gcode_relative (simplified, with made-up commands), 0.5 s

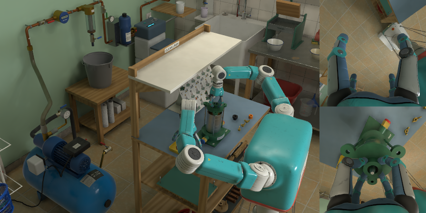R 459 -333 237, 1 1 -100, -93 37 0, 35, tips 0 -24 122, 23 0 122, 0 24 123, -24 0 122. L 417 179 312, 0 0 -100, 0 -100 0, 126, tips 0 73 123, 73 0 123, 0 -73 123, -73 0 123. Base. Camera -155 1532 1486, 39 -74 -55, -88 -47 0

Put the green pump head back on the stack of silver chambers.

T1 G91 G1 X-0.7 Y0.1 Z-9.4 A-0.2 B0.5 C0.0 S19.7
T1 M100 (middle) -1.0 -1.0 0.1
T1 M100 (ring) 0.0 0.0 0.1
